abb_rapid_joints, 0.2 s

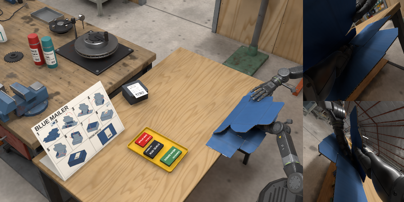R joints 18 63 -39 100 137 -33 -103, 440 -226 817, 41 41 -81, 23 81 53, 31, tips 56 104 74, 27 147 92, 4 154 102, -17 142 102, -40 123 85. L joints 26 17 -63 103 -5 -51 41, 423 -75 753, 29 -19 -94, -78 53 -35, 31, tips 55 -104 74, 27 -145 92, 5 -155 100, -17 -145 97, -39 -121 87. Torso joints 282. Base. Camera 431 1293 2093, 31 -67 -68, -91 -42 0
T_ROB_R: MoveAbsJ [18.5,63.1,-39.3,99.6,137.4,-32.6,-102.6], vmax, fine, tool0;
T_ROB_R: g_MoveTo 31.2;
T_ROB_R: Set_thumb [55.7,104.0,74.2];
T_ROB_R: Set_index [26.9,146.8,92.2];
T_ROB_R: Set_middle [3.8,153.5,102.1];
T_ROB_R: Set_ring [-17.1,141.7,101.6];
T_ROB_R: Set_little [-39.6,122.6,84.8];
T_ROB_L: MoveAbsJ [26.1,16.8,-62.9,103.4,-5.4,-50.6,41.1], vmax, fine, tool0;
T_ROB_L: g_MoveTo 31.3;
T_ROB_L: Set_thumb [55.1,-103.8,74.4];
T_ROB_L: Set_index [27.1,-145.4,92.5];
T_ROB_L: Set_middle [4.9,-154.8,99.8];
T_ROB_L: Set_ring [-17.3,-145.4,96.9];
T_ROB_L: Set_little [-39.3,-121.4,87.3];
Set_torso [281.8];
Set_base [0.0,0.0,0.0];

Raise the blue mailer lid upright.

T_ROB_R: MoveAbsJ [18.1,62.9,-39.4,99.5,137.8,-32.5,-104.0], vmax, fine, tool0;
T_ROB_R: g_MoveTo 30.3;
T_ROB_R: Set_thumb [55.8,104.1,74.2];
T_ROB_R: Set_index [30.6,145.2,93.6];
T_ROB_R: Set_middle [3.8,153.5,102.0];
T_ROB_R: Set_ring [-17.6,144.4,97.9];
T_ROB_R: Set_little [-39.7,122.6,84.8];
T_ROB_L: MoveAbsJ [26.6,16.7,-63.2,102.8,-4.0,-51.4,40.8], vmax, fine, tool0;
T_ROB_L: g_MoveTo 28.1;
T_ROB_L: Set_index [27.1,-143.7,96.4];
T_ROB_L: Set_middle [4.8,-150.4,104.9];
T_ROB_L: Set_ring [-16.8,-142.1,100.7];
T_ROB_L: Set_little [-39.9,-123.1,84.5];
